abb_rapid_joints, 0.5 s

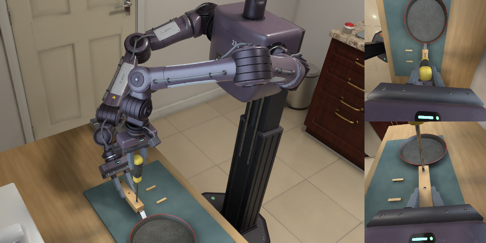R joints 75 9 -115 53 -22 36 -124, 564 91 55, -8 73 -68, 99 10 0, 30. L joints 118 22 -128 84 -66 28 62, 558 153 242, 0 0 -100, 100 5 0, 29. Torso joints 828. Base. Camera 925 927 1042, -45 -67 -60, -86 51 7
T_ROB_R: MoveAbsJ [75.0,9.2,-114.8,53.1,-22.1,35.6,-124.4], vmax, fine, tool0;
T_ROB_R: g_MoveTo 29.6;
T_ROB_L: MoveAbsJ [118.2,21.9,-128.1,84.1,-65.8,28.3,62.3], vmax, fine, tool0;
T_ROB_L: g_MoveTo 28.5;
Set_torso [828.1];
Set_base [0.0,0.0,0.0];

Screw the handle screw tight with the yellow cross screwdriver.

T_ROB_R: MoveAbsJ [74.9,9.1,-114.9,52.8,-22.0,35.7,-124.5], vmax, fine, tool0;
T_ROB_R: g_MoveTo 0.0;
T_ROB_L: MoveAbsJ [117.8,21.2,-128.5,83.3,-65.5,28.7,-3.8], vmax, fine, tool0;
T_ROB_L: g_MoveTo 0.5;
Set_torso [829.0];
Set_base [-0.1,0.0,0.0];
